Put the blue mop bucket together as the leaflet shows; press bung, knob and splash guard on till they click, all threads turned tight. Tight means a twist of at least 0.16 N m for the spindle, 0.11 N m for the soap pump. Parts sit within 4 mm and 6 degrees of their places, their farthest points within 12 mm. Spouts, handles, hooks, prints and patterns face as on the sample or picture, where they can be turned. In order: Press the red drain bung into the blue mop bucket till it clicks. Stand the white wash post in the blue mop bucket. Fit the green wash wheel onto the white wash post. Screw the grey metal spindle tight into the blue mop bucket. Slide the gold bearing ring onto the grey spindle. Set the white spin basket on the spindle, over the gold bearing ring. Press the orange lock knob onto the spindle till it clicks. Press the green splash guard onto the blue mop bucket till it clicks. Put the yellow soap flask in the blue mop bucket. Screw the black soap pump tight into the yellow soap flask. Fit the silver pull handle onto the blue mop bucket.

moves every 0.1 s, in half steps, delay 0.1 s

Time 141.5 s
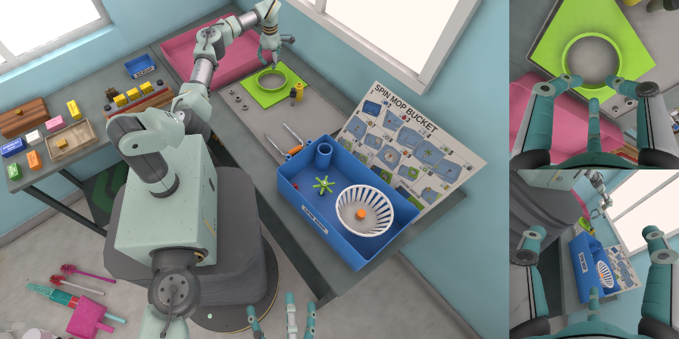C559 R501674266494507600592462509142t500418647i571541647m429541647e442655179 L503715517500600499530499405040t500528647i524486647m476486647e450653470

hold
hold
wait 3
L498496496
L499494494
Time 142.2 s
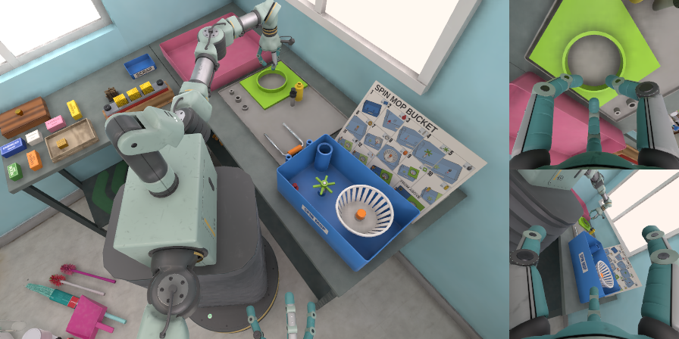C559 R501675265493507600592462509142t500418647i571541647m429541647e442654179 L503716517500600499531499405040t500528647i524486647m476486647e451653470

hold
hold
hold
Lt500501500i501499500m499500500
Lt500515503i513493503m487493503
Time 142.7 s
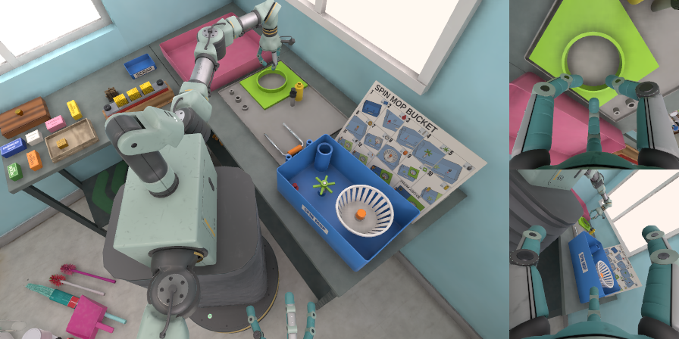C559 R501675265493507600592462509142t500418647i571541647m429541647e442654179 L503715517500600499531499405040t500528647i524486647m476486647e451653470

Lt500544501i538478501m462478501
Lt500566488i558467489m442466489
Lt500561479i557467479m443467479
Lt500538480i537479479
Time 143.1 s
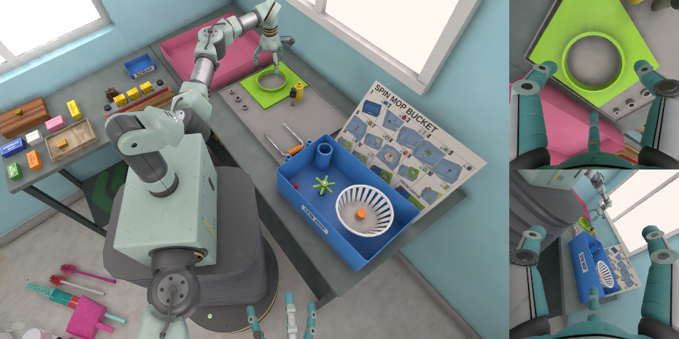C559 R501675265493507600592462509142t500418647i571541647m429541647e442654179 L503715517500600499531499405142t500583643i569460646m431460646e451653470

hold
Lm495497495
Lt500506494
Lt500501498
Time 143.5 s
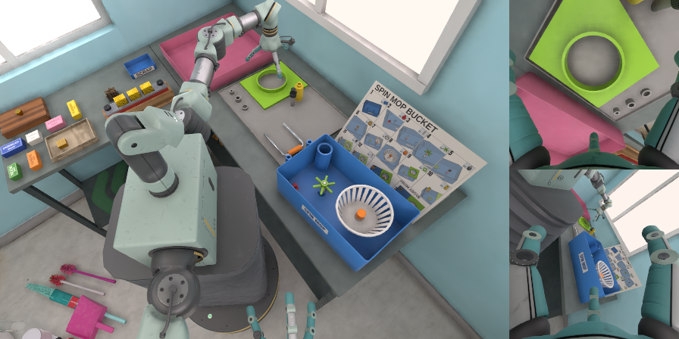C559 R501675265493507600592462509142t500418647i571541647m429541647e442654179 L503715517500600499531499405142t500609628i593446631m405445629e451653470

L500500497t500495503i495503503m504503503
L500516497t500488510i489506509m511507508
L498536499t500488509i489506508
L498554499t500487509i490505507m510505507
